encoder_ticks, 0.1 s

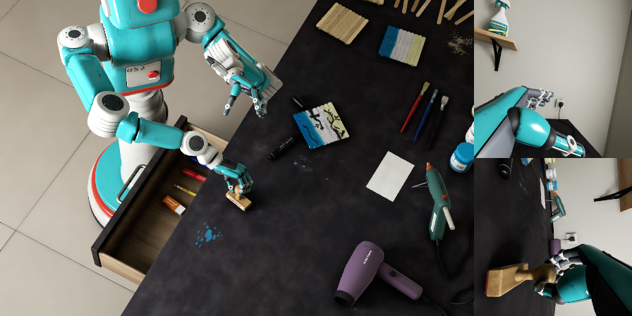R joints 106 -1 -111 71 -137 25 -142, 468 141 178, 55 10 -83, 30 90 31, 20, tips 10 14 83, 15 45 84, 2 44 84, -8 36 80, -19 37 72. L joints 79 32 -24 127 10 -94 99, 428 141 444, 87 -43 -23, -49 -78 -39, 63, tips 10 8 81, 14 -69 82, 3 -70 83, -8 -70 80, -19 -69 68. Torso joints 200. Camera 1265 -223 1768, -47 21 -86, 30 95 6
3255,2035,789,2857,486,2327,427,20,10,14,83,15,45,84,2,44,84,-8,36,80,-19,37,72,2944,2412,1777,3488,2164,980,3172,63,10,8,81,14,-69,82,3,-70,83,-8,-70,80,-19,-69,68,200

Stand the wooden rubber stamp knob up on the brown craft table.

3243,2033,791,2851,474,2327,431,5,11,24,81,14,39,83,2,41,83,-8,36,80,-19,37,72,2944,2412,1778,3488,2164,981,3172,63,10,8,81,14,-69,82,3,-70,83,-8,-70,80,-19,-69,68,201
